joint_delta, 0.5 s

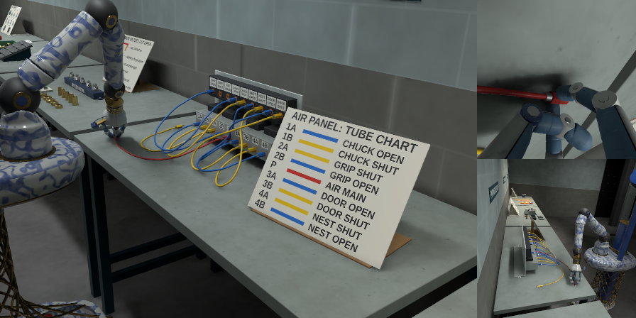R joints 7 44 37 122 14 2 -70, 443 279 13, 15 49 -86, 24 82 51, 18, tips 0 28 101, 12 1 143, -11 1 143. Torso joints 563. Base. Camera -236 -1452 609, 56 75 -36, 81 -59 2

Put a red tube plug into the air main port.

R491350475523558573599485t500500500i482497490m518498490
